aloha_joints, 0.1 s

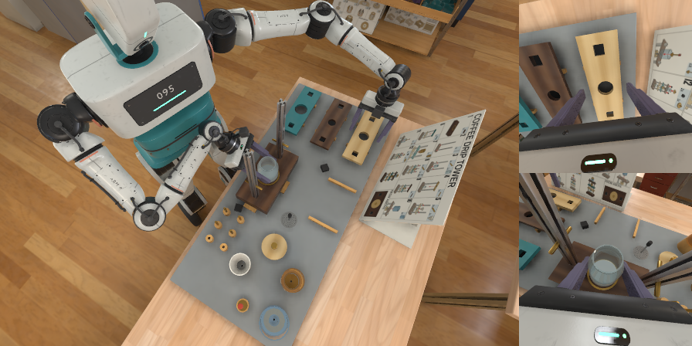R joints 49 2 -90 114 9 -89 67, 361 156 105, 58 40 -71, 57 -82 1, 73. L joints 70 69 -83 60 -81 75 -82, 469 555 64, 5 -15 -99, 94 34 0, 100. Torso joints 388. Base. Camera 668 -91 970, -34 22 -91, 64 77 -5
[1.224, 1.205, -1.451, 1.041, -1.411, 1.311, -1.434, 0.78, 0.847, 0.033, -1.571, 1.993, 0.150, -1.550, 1.171, 0.57, 0.388, 0.000, 0.000, 0.000]

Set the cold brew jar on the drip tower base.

[1.197, 1.192, -1.454, 1.022, -1.403, 1.281, -1.446, 0.78, 0.830, 0.042, -1.587, 1.979, 0.129, -1.524, 1.176, 0.49, 0.388, 0.000, 0.000, 0.000]
